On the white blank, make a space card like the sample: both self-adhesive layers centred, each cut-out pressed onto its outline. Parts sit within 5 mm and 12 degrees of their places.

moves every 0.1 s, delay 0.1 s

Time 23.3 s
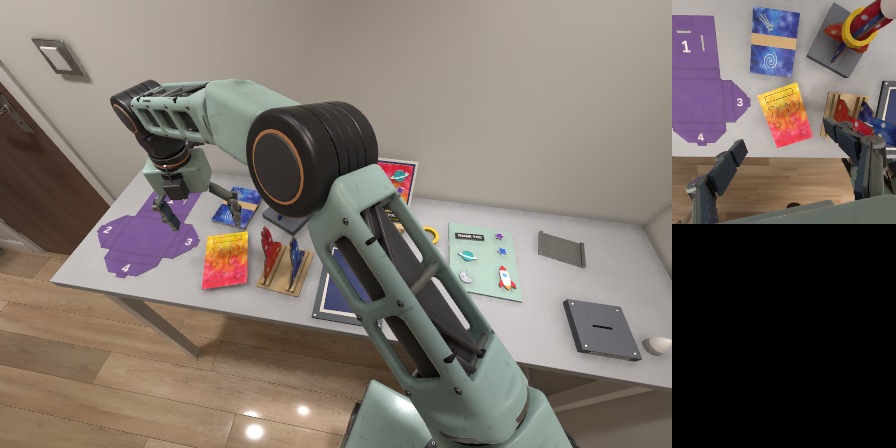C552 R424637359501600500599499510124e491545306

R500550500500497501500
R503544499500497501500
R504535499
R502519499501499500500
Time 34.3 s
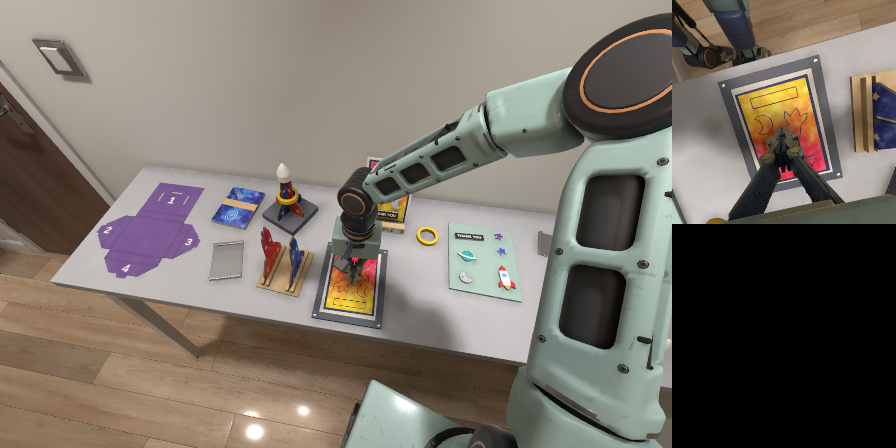C552 R507665340499600494401500517000e560533311

R507481500500504500500
R514477499500509500507
R524478500500513500500
R533481500499516500511
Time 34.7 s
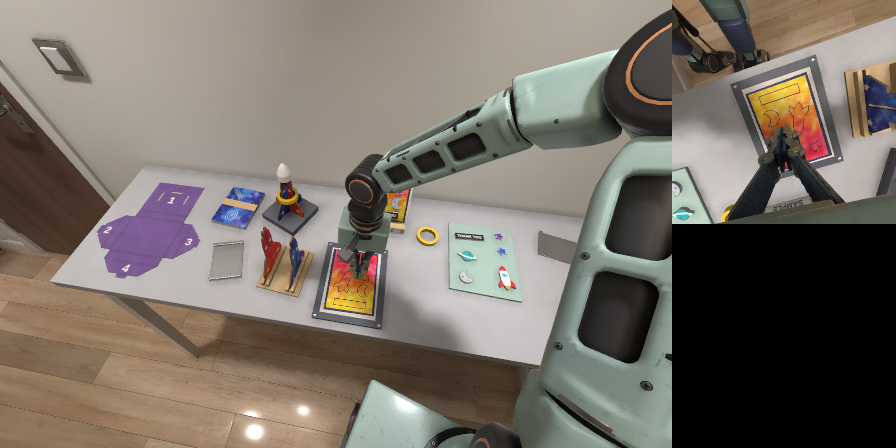C552 R512657340499600495403500525004e562528306

R537486500499518500500
R537491501500518500508
R536494501500518500500
R536496501499519500507
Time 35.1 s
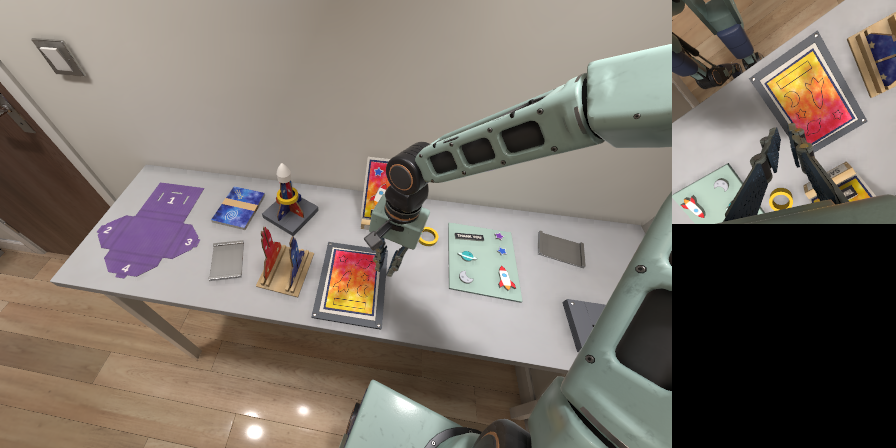C552 R528651340497600495414500550018e570522295

R536497501499519500500
R536498502500518499508
R534498501500518499500
R534498502500518500508
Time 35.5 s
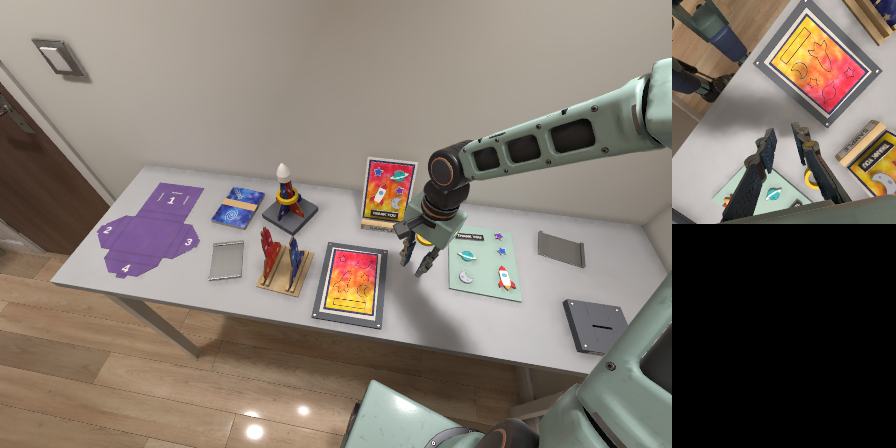C552 R543650341496600496431500573031e575519289

R535498502500518500500
R536498501500518499508
R537500502500519499500
R537503502500519500503
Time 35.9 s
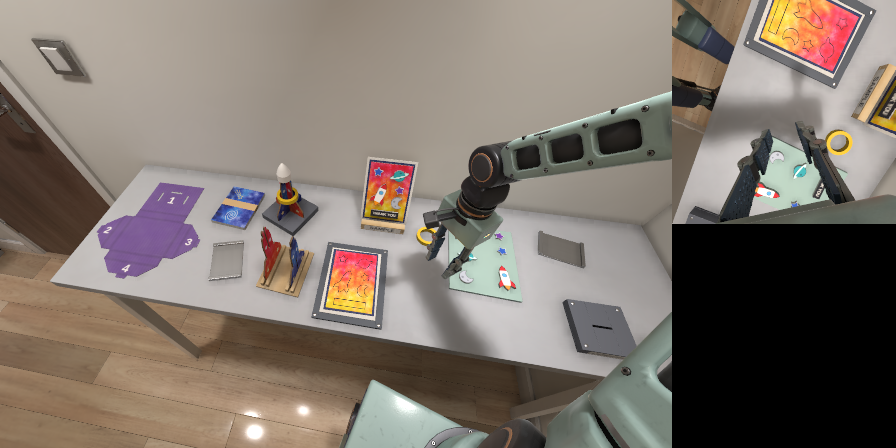C552 R559649341495600497454500589045e579518283

R537510502500518500500
R536516502500517500500
R528521502500515499500
R520522502500512499500
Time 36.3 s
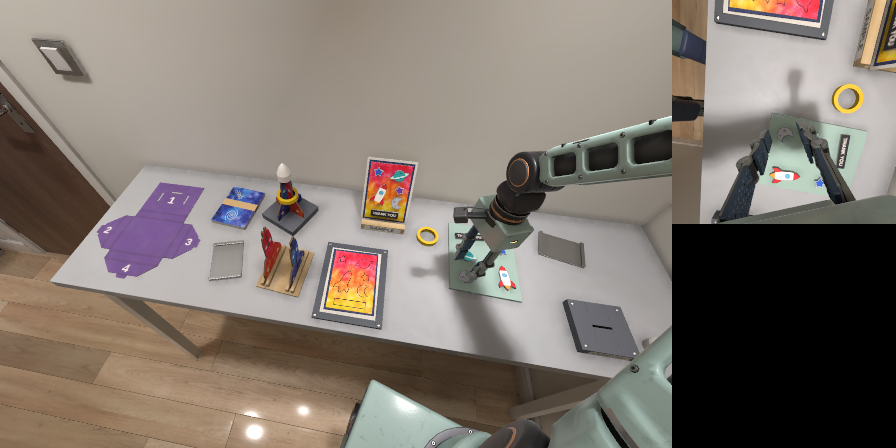C552 R574654342493600499480500598046e584520282

R509513501500507499500
R503505500
R500500500
hold
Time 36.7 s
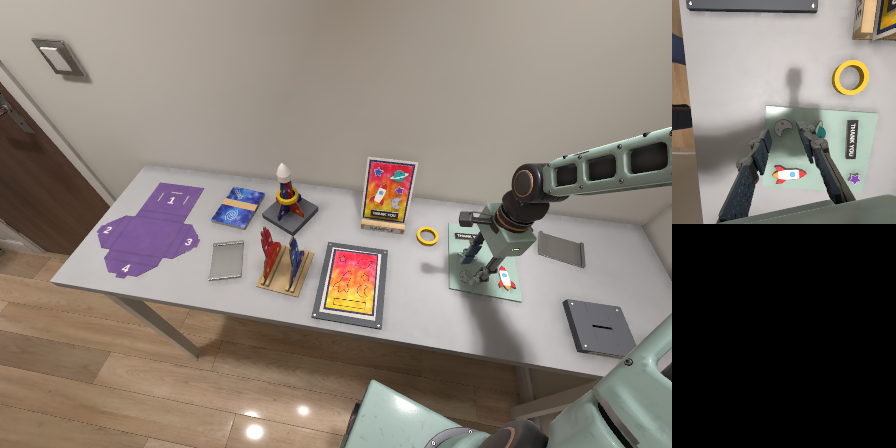C552 R578659342494600499489500599046e586524285

R500501500
R499507500500499500500
R499513500
R500514501
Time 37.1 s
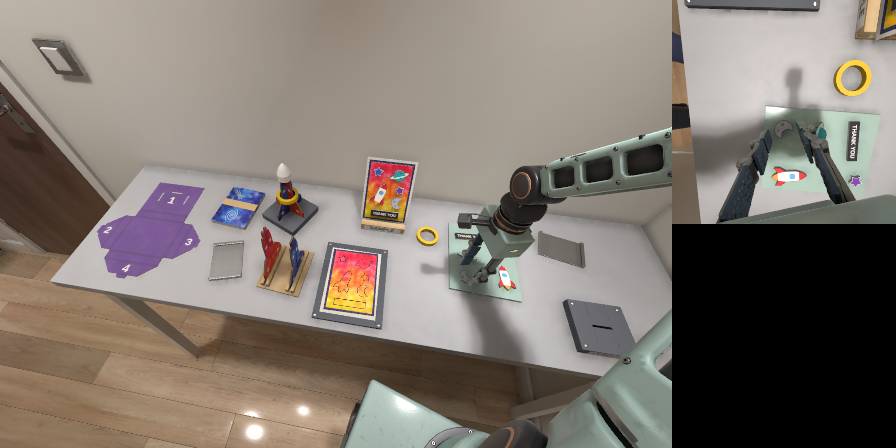C552 R578661342494600499488500599046e586524286

R500510501
R500505500
hold
hold
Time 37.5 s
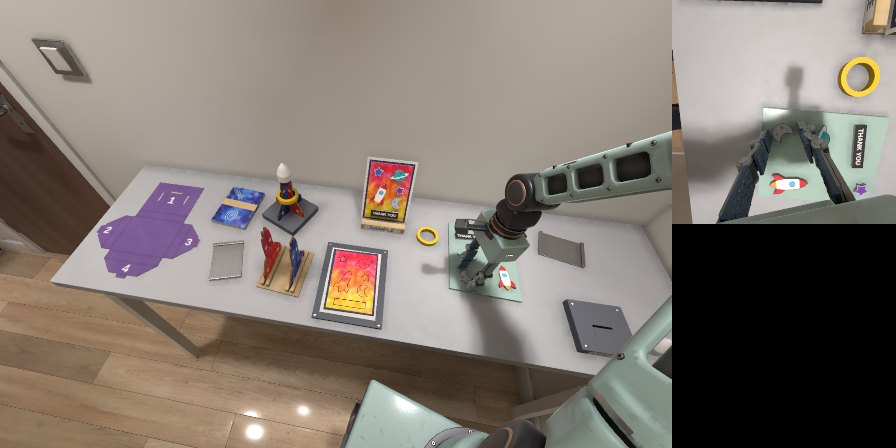C552 R578665342494600499488500599046e587527288

R500500500500500500460
R500500500500500500460
R500500500500500500460
R500500500500500500464
R500500501
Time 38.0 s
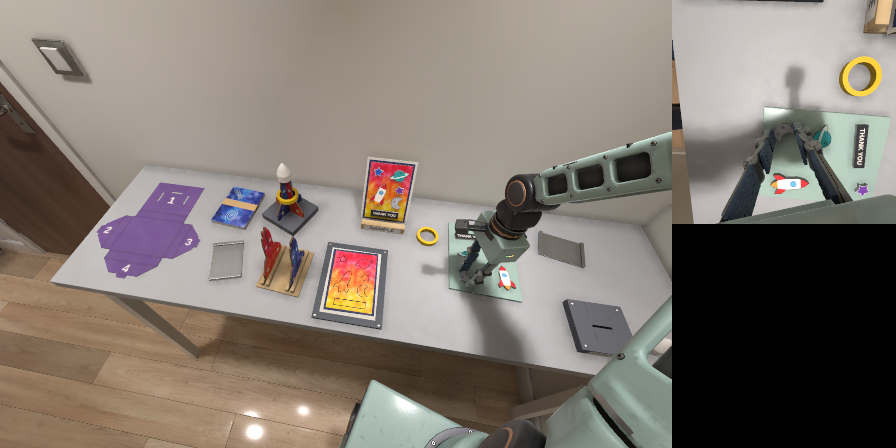C552 R578665342494600499488500599033e587527288

hold
hold
hold
R500493500e503498493
R499485500e501493489
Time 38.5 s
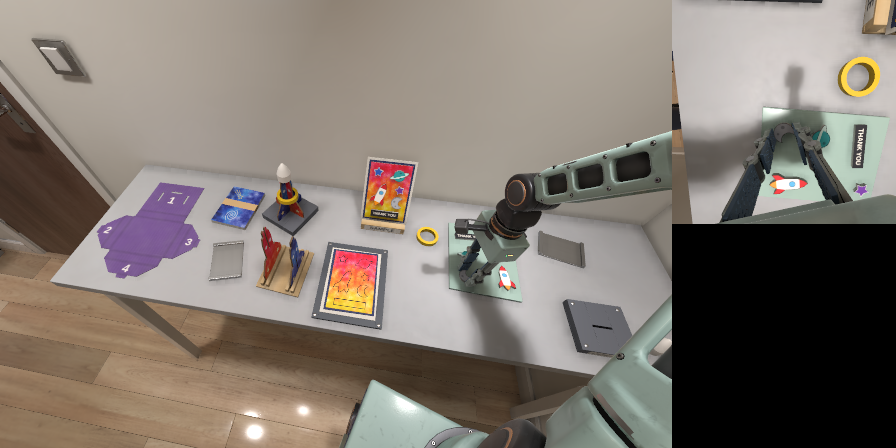C552 R578665342494600499488500599033e587527288

R492478498500503500500e492486489
R482474497500506501500e484481489
R469476495500509500500e477479492
R457481494500512500500e472480496
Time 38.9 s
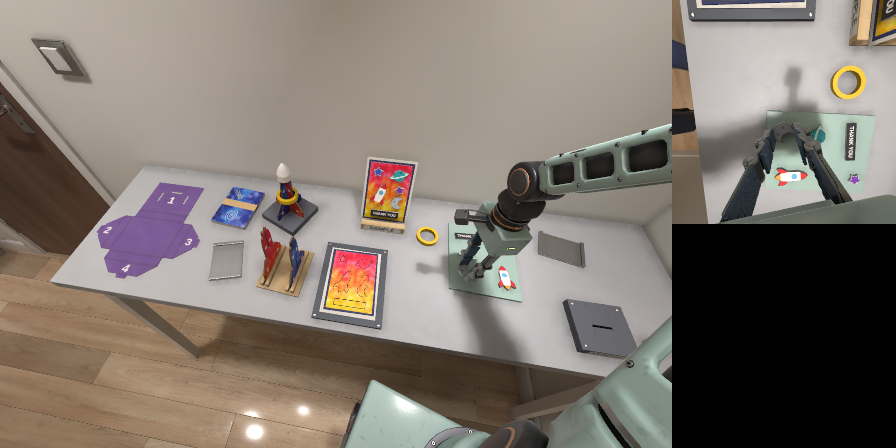C552 R574656342494600500493500600033e584521283

R451489493499513500500e470485501
R450495493499514501500e470488504
R449497493500515501500e470490504
R449498493500515501500
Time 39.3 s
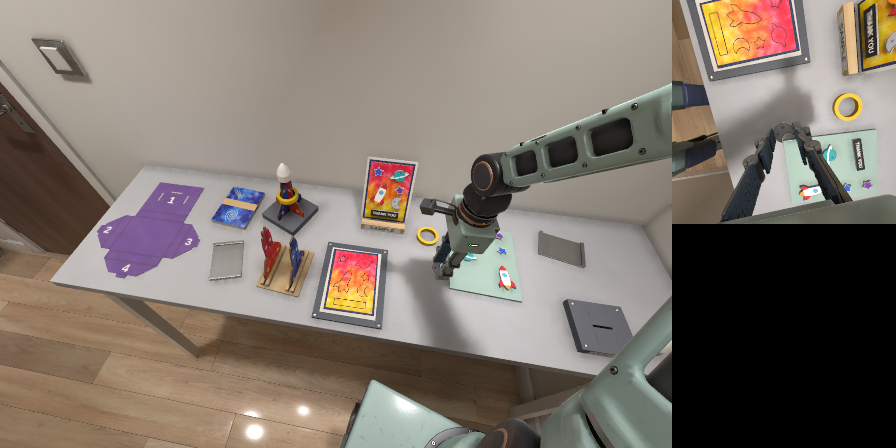C552 R554650339495600500512500599033e571514283

R450504493500514501500
R451511493500514501500
R453516493500514501500
R455519493500513500500
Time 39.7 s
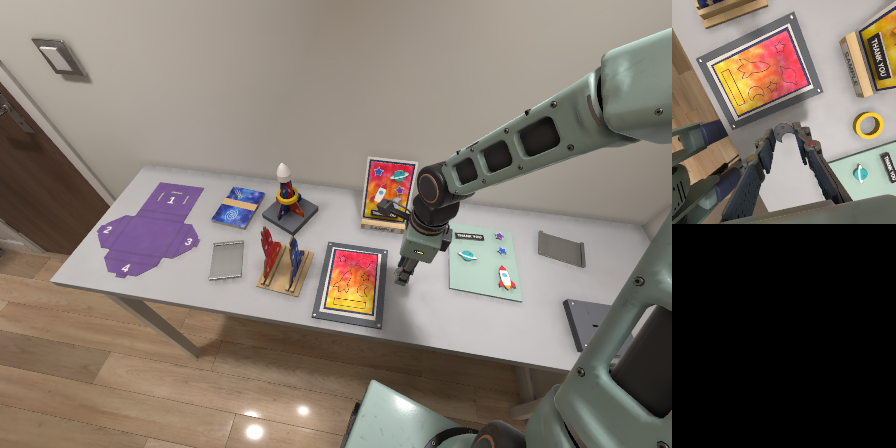C552 R532652336495600502534500594033e557512287

R461518495500511500500
R470516496500508501500
R484509498500504501500
hold
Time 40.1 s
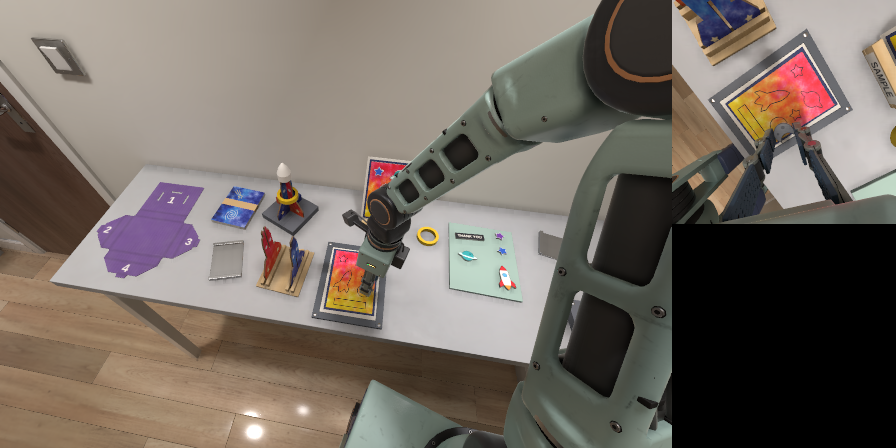C552 R515660334495600503549500587033e545514295

hold
hold
R500505499
R500510497
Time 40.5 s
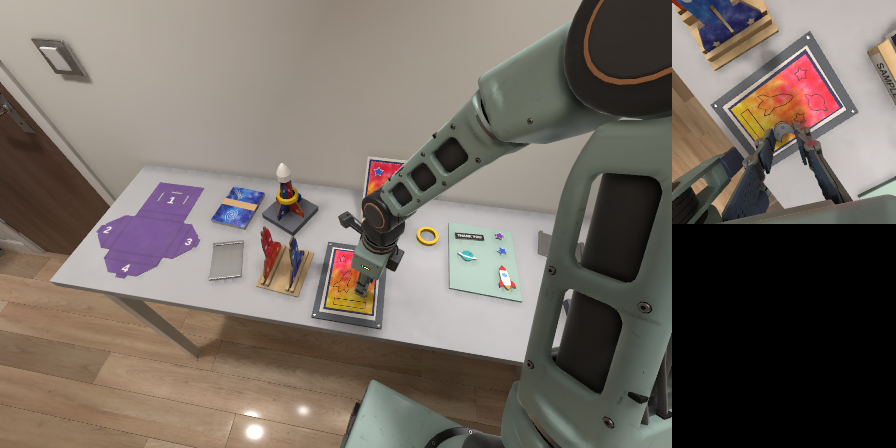C552 R514660334495600503550500587033e544515295

R500510498
R500506500500500500510
R500503500500500500508
hold
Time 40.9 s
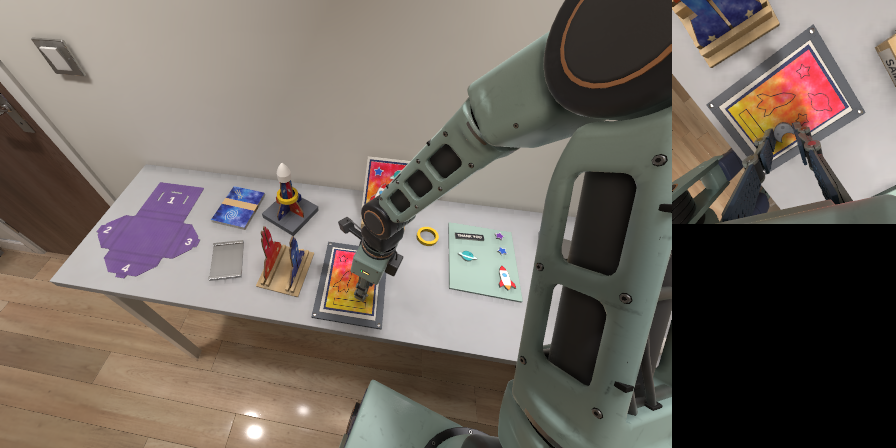C552 R514664333494600503550500587034e543517298

hold
R500499500
R497495501
R495492503
